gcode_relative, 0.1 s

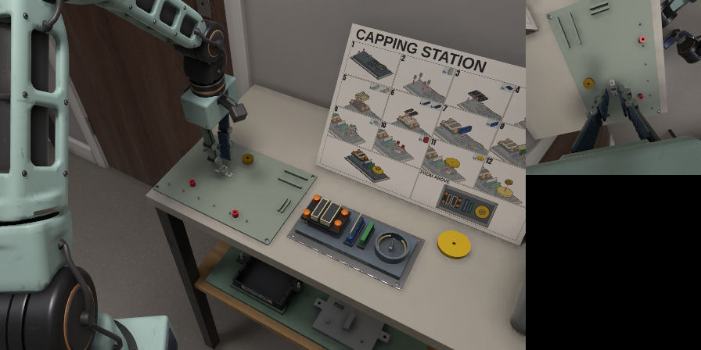R 510 -158 54, 0 0 -100, -82 57 -1, 23. Base. Camera -205 -255 775, 67 1 -74, -5 -100 -6

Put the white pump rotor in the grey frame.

G91 G1 X0.8 Y-0.1 Z-1.4
